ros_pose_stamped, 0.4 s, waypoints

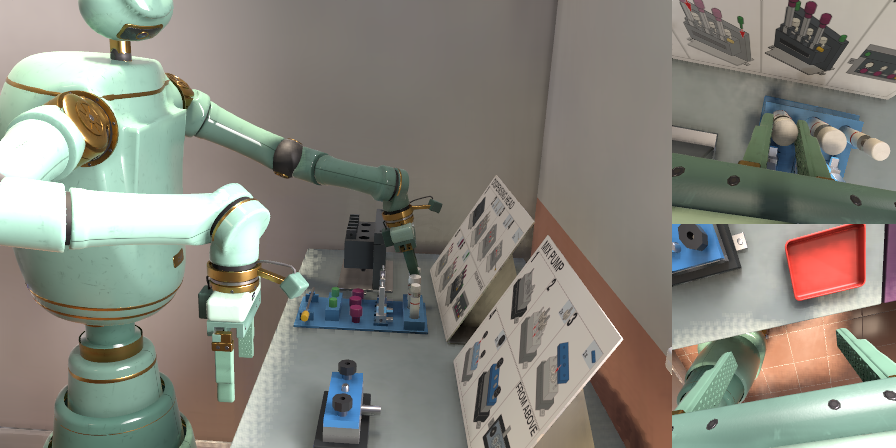R 367 -435 955, 0 0 -100, 0 -100 0, 110. L 624 202 870, 31 0 -95, -1 -100 0, 24. Base. Camera 562 -1246 1404, -8 96 -28, 100 9 2
right_pose: {position: {x: 0.3670, y: -0.4352, z: 0.9550}, orientation: {x: 1.000, y: 0.001, z: 0.000, w: 0.001}}
right_gripper: {position: 0.1100}
left_pose: {position: {x: 0.6244, y: 0.2024, z: 0.8700}, orientation: {x: 0.988, y: -0.002, z: 0.155, w: 0.002}}
left_gripper: {position: 0.0244}
base: {forward: 0.0000, left: 0.0000, turn_left: 0.000}

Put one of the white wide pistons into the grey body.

right_pose: {position: {x: 0.3670, y: -0.4352, z: 0.9549}, orientation: {x: 1.000, y: 0.001, z: 0.000, w: 0.001}}
left_pose: {position: {x: 0.6202, y: 0.2107, z: 0.9328}, orientation: {x: 0.988, y: -0.002, z: 0.156, w: 0.002}}
left_gripper: {position: 0.0000}
base: {forward: 0.0000, left: -0.0002, turn_left: 0.000}
